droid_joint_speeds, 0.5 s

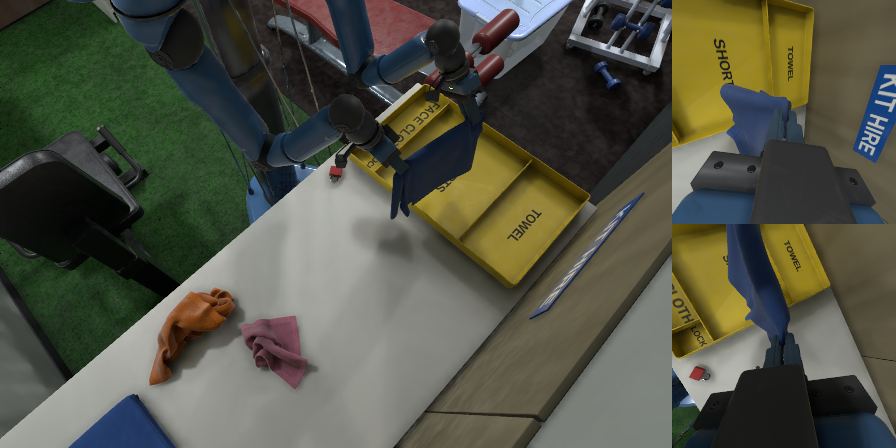R joints -29 13 129 6 -108 -45, 482 30 336, 45 36 -82, 89 -29 36, 7. L joints 6 9 135 -1 -108 73, 520 264 336, 58 7 -81, 80 -21 56, 7. Torso joints 771. Base. Camera 781 -435 1206, -32 26 -91, 70 71 -4

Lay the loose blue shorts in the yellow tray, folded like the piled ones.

[-0.42, 0.11, -0.18, -0.03, 0.06, 0.13, 0.95, 0.50, -0.15, 0.22, -0.01, -0.10, -0.29, 0.95, 0.000, 0.000, 0.000, 0.000]
